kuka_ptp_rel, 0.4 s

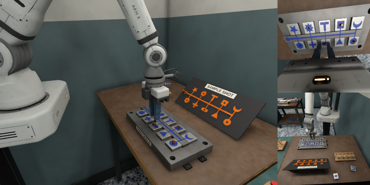R joints 9 37 119 0 23 -23, 510 -71 83, 1 0 -100, 24 -97 0, 21. Torso joints 584. Base. Camera 352 -566 400, 18 90 -40, 98 -22 -4

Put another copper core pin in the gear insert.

PTP_REL {A1 -11.27, A2 1.25, A3 -3.32, A4 -0.10, A5 2.03, A6 11.37}
